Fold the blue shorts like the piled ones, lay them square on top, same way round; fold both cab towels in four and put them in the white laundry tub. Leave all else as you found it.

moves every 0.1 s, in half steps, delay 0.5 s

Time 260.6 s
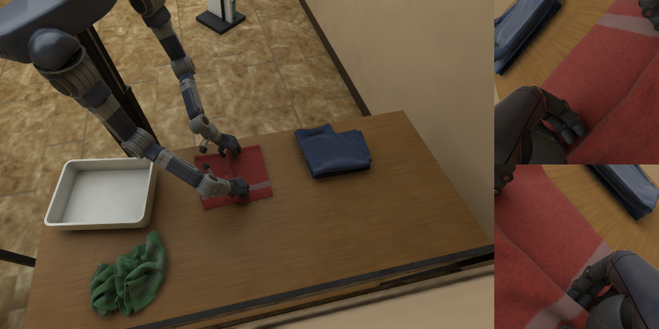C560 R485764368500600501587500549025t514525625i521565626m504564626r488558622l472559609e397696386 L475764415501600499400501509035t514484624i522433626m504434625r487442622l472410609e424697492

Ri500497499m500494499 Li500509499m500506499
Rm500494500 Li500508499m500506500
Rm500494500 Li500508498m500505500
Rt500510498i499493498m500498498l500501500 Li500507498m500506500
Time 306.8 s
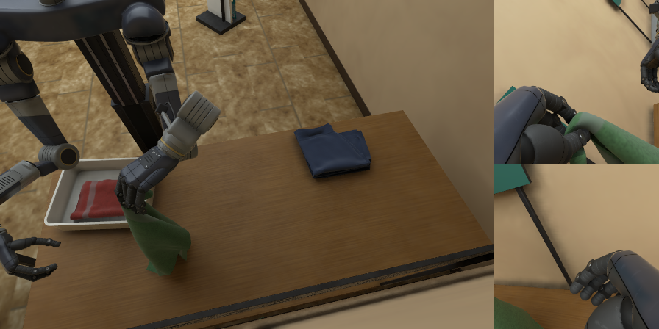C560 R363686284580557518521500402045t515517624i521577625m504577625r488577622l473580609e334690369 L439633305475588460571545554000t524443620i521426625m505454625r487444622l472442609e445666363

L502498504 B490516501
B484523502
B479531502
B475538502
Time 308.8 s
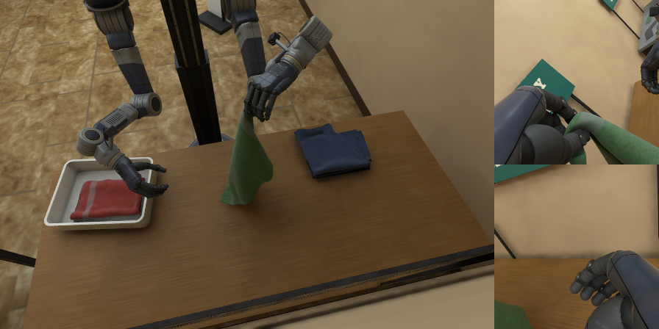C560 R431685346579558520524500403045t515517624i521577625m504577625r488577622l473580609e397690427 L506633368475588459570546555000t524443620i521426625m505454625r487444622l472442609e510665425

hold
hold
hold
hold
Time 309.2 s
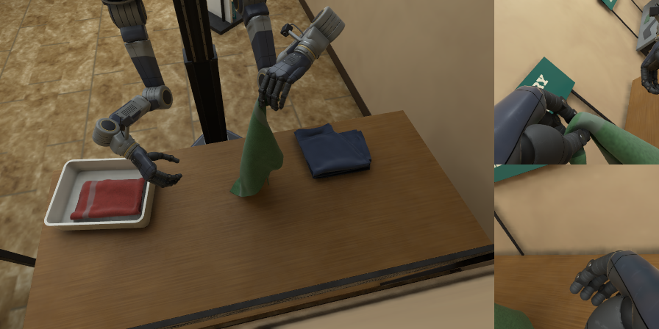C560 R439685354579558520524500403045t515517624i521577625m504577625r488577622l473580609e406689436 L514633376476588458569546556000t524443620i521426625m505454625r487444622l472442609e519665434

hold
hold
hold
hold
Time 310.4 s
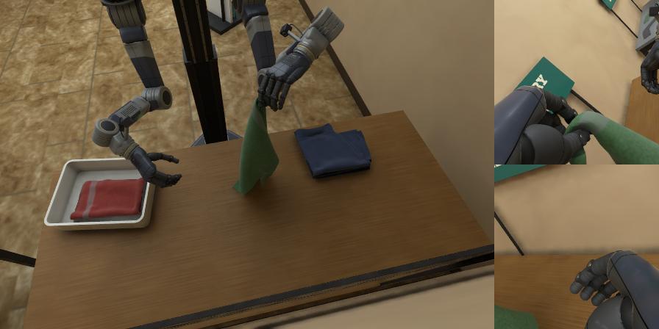C560 R439686353579557520524500403045t515517624i521577625m504577625r488577622l473580609e407690437 L514633376476588459570545556000t524443620i521426625m505454625r487444622l472442609e519665435

hold
hold
hold
hold
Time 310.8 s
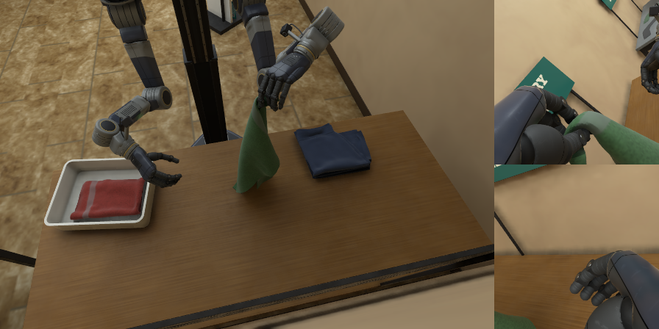C560 R439686353579557520524500403045t515517624i521577625m504577625r488577622l473580609e407690437 L514633376476588459570545556000t524443620i521426625m505454625r487444622l472442609e519665435

hold
hold
hold
hold
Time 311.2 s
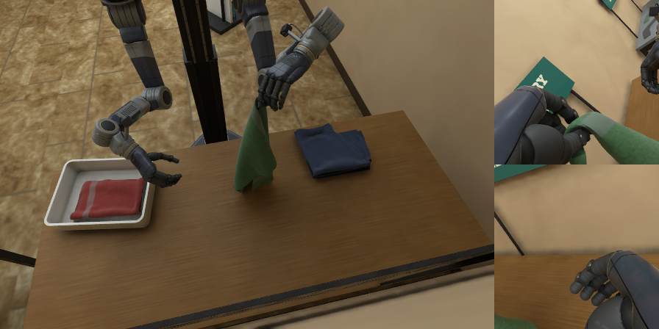C560 R439686353579557520524500403045t515517624i521577625m504577625r488577622l473580609e407690437 L514633376476588459570545556000t524443620i521426625m505454625r487444622l472442609e519665435

hold
hold
hold
hold
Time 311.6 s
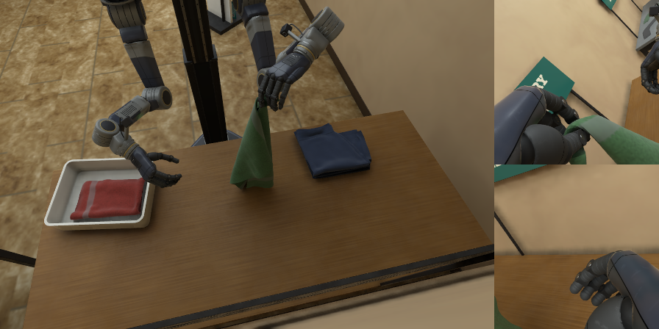C560 R439686353579557520524500403045t515517624i521577625m504577625r488577622l473580609e407690437 L514633376476588459570545556000t524443620i521426625m505454625r487444622l472442609e519665435

hold
hold
hold
hold
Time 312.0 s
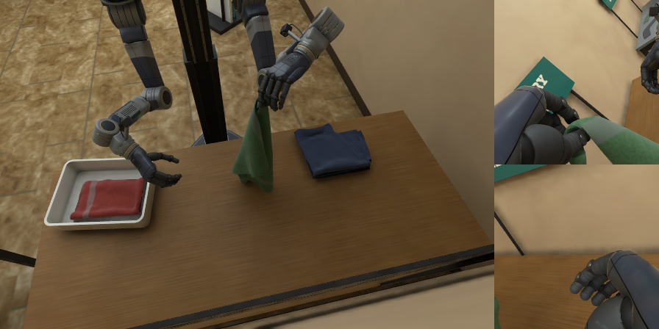C560 R439686353579557520524500403045t515517624i521577625m504577625r488577622l473580609e407690437 L514633376476588459570545556000t524443620i521426625m505454625r487444622l472442609e519665435

hold
hold
hold
hold
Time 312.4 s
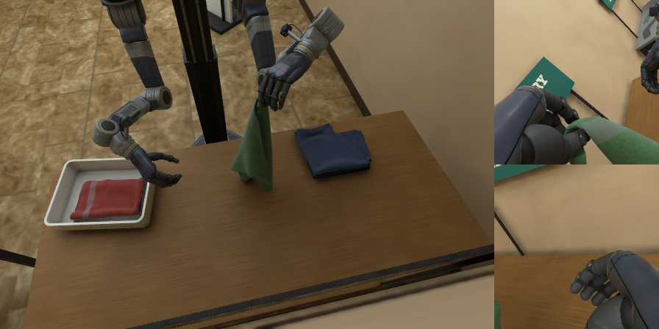C560 R439686353579557520524500403045t515517624i521577625m504577625r488577622l473580609e407690437 L514633376476588459570545556000t524443620i521426625m505454625r487444622l472442609e519665435

hold
hold
hold
hold
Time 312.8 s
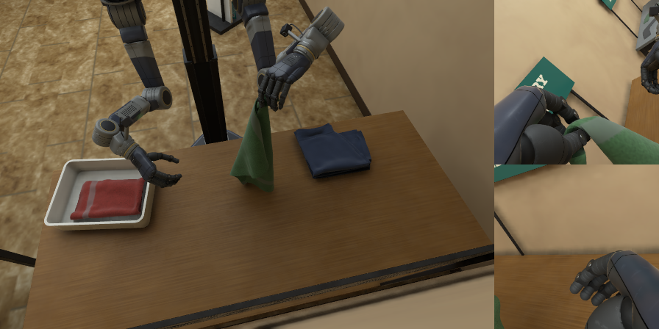C560 R439686353579557520524500403045t515517624i521577625m504577625r488577622l473580609e407690437 L514633376476588459570545556000t524443620i521426625m505454625r487444622l472442609e519665435

hold
hold
hold
hold
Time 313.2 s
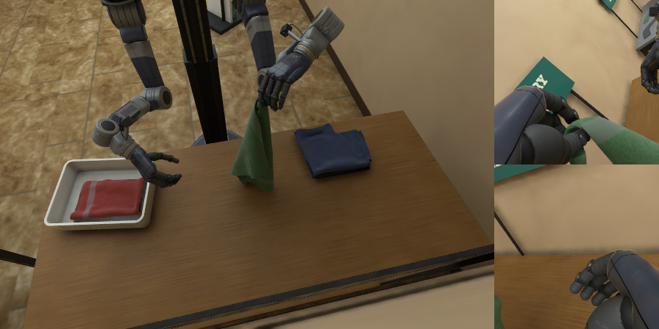C560 R439686353579557520524500403045t515517624i521577625m504577625r488577622l473580609e407690437 L514633376476588459570545556000t524443620i521426625m505454625r487444622l472442609e519665435

hold
hold
hold
hold
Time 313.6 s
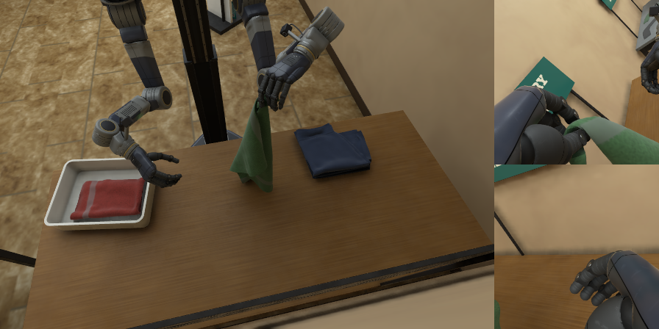C560 R439686353579557520524500403045t515517624i521577625m504577625r488577622l473580609e407690437 L514633376476588459570545556000t524443620i521426625m505454625r487444622l472442609e519665435

hold
hold
hold
hold
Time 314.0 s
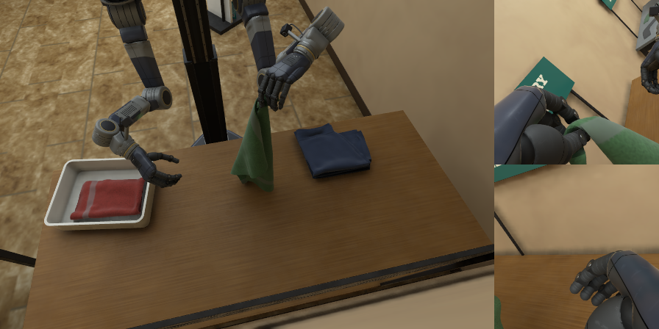C560 R439686353579557520524500403045t515517624i521577625m504577625r488577622l473580609e407690437 L514633376476588459570545556000t524443620i521426625m505454625r487444622l472442609e519665435

hold
hold
hold
hold
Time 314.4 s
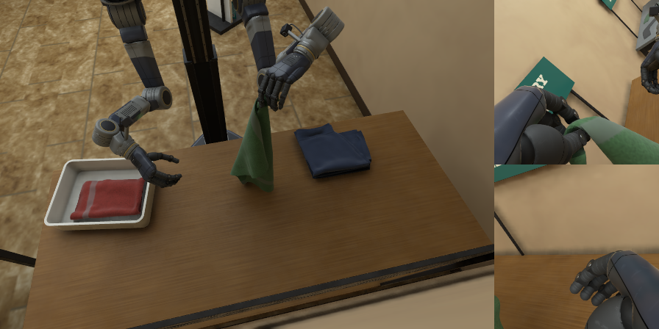C560 R439686353579557520524500403045t515517624i521577625m504577625r488577622l473580609e407690437 L514633376476588459570545556000t524443620i521426625m505454625r487444622l472442609e519665435

hold
R502500498500496498500t500492500i500508500m500508500r500508500l500508500 L496496504500506500500
R504504494502492494500t500483500i500517500m500516500r500516500l499515498 L492496503500512498500e514492499
R505504492502490494500t500477499i500523500m500523500r500522500l499519495 L492494503500512498500e520492502
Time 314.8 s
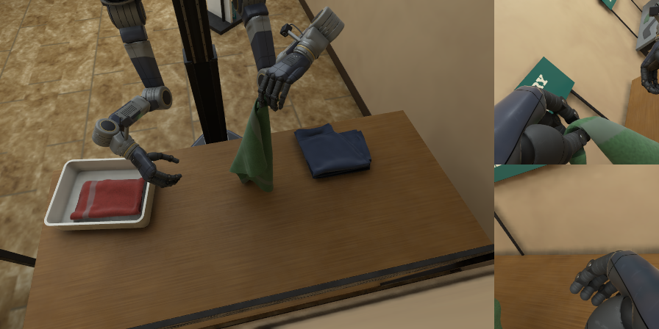C560 R439686353579557520524500403045t515517624i521577625m504577625r488577622l473580609e407690437 L514633376476588459570545556000t524443620i521426625m505454625r487444622l472442609e519665435

R505504490502490494500t500479499i500520499m500520500r500521500l499516493 L492494503500512498500e518490502
R505504492502490494500t500487498m500513500l500509495 L490494505500516498500e520488502
R504502494502490494500i500505499l500505497 L487494507502520498500e524488502
R504502494502490494500l501500500 L487494509502520498500e526486502
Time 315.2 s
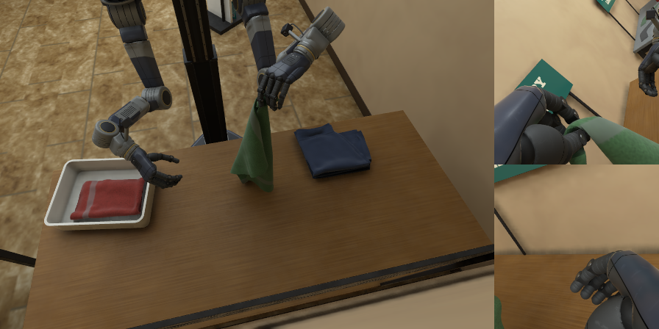C560 R439686353580556522526500404054t515513625i521581625m504582625r488582622l473585609e407689436 L513633376475588459571545553000t524443620i521426625m505454625r487444622l472442609e519665434

R507504493502490494500r500501500 L487496507500520496500e526486504
R507504493502490494500l500499501 L487494507500520496500e526484504
R504504494502490494500 L487494507500520498500e524482502
R504504494502490494500l499501499 L487494507500522498500e522480502
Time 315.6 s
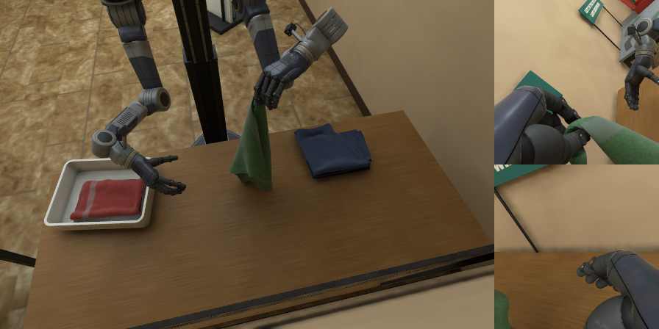C560 R440687351580552530534501406096t515489623i521605624m504605625r487606622l472603602e406687432 L511632376472589463578543545000t525443620i521426625m505454625r487444622l472442609e524663435

R507504493502490494500 L485494507500522498500e524478502
R507504493502490494500 L485494507500520496500e520478500
R504504494502490494500 L487494507500520496500e518478500
R504504494502490494500 L487494507500520498500e518476500
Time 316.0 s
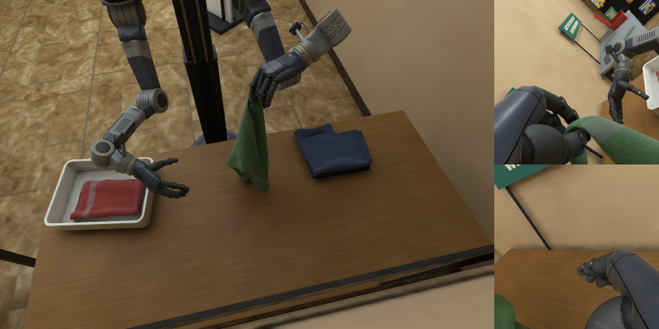C560 R442688349580547537542502409096t515488623i521606624m504606625r487607622l472603603e406684427 L508631378469590469585541533000t525443620i520426625m505455625r487444622l472442609e529660436

R507504493502490494500 L485494507502520498500e516474499
R505504492502490494500 L485494507502520496500e514472497
R504504494502492494500 L485494507500522496500e514472497
R506504495502492494500 L485494507500522498500e514470497
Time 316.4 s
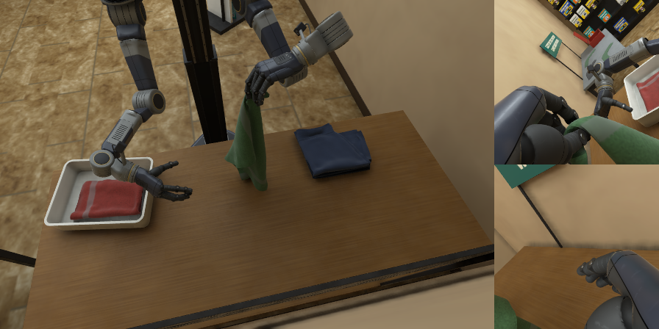C560 R443689347578543545549502413096t515488623i521606624m504606625r487607622l472601604e405680422 L505630379467591474591538518000t525443620i520426625m505455624r487444622l472442609e534655436

R504502494502492494500 L487494507500520498500e510470497
R502500498500494496500 L489496507500516498500e506476497
L492498505500512498500e504480496
L494498505500510498500e502484496
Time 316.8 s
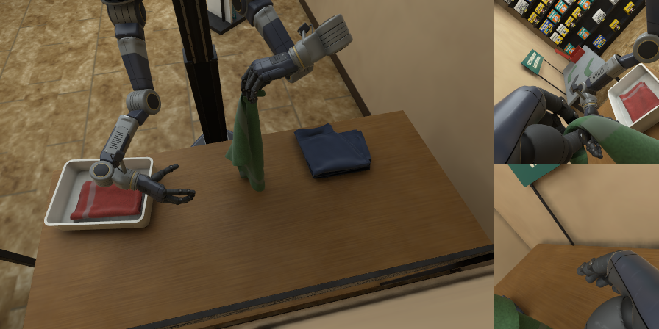C560 R445690346577538552555501417096t515488623i521606624m504606625r487607622l472601604e403674416 L503630380466592480593536506000t525443620i520426625m505455624r487444622l472442609e538650436

L494496505500512498500
L492496505500512498500e501478494
L492496505498512498500e504480498
L494498503498510496500e502482498
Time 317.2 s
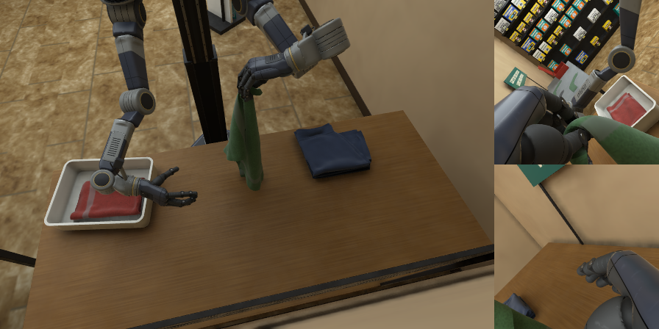C560 R446691344575534557561500420096t515488623i521606624m504606625r487607622l472601604e401669412 L500629381465592486594534491000t525443620i520426625m505456624r487444622l472442609e541644435

L494498503500510498500
hold
L498498504500502500500
hold
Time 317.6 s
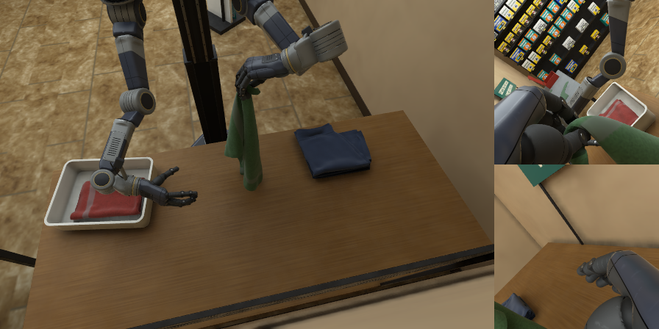C560 R446691344575534557560500420096t515488623i521606624m504606625r487607622l472601604e401669412 L498629381465593489593533483000t525443620i520426625m505456624r487444622l472442609e541641435

hold
hold
hold
hold
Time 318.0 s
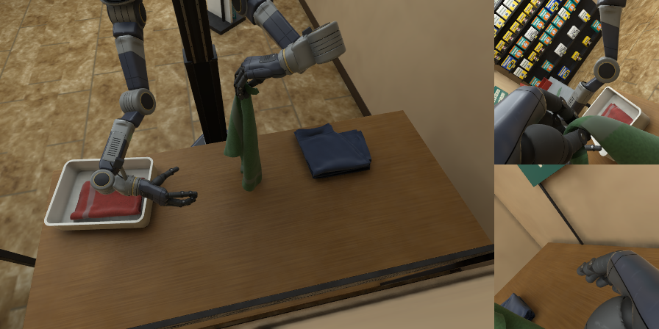C560 R446691344575534557560500420096t515488623i521606624m504606625r487607622l472601604e401669412 L498629381466593490592531477000t526443620i520426625m505456624r487444622l472442609e541638434

R499496506
hold
hold
hold
